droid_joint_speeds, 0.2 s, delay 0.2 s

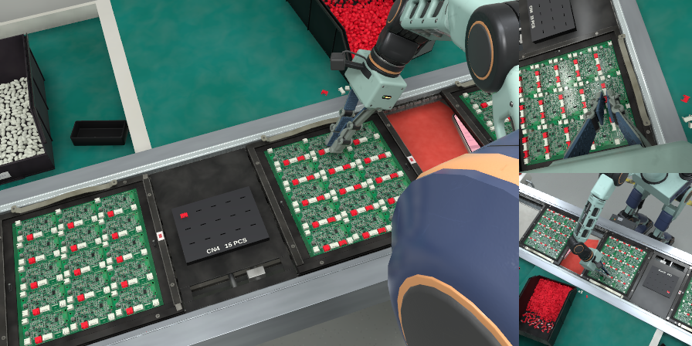R joints -8 54 -2 74 30 61 63, 599 189 57, -13 41 -90, 96 30 0, 8. Torso joints 276. Base. Camera -141 300 898, 62 4 -78, -1 -100 -6

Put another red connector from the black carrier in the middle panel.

[0.00, -0.02, 0.00, 0.01, 0.00, 0.00, 0.00, 0.87, 0.000, 0.000, 0.000, 0.00]
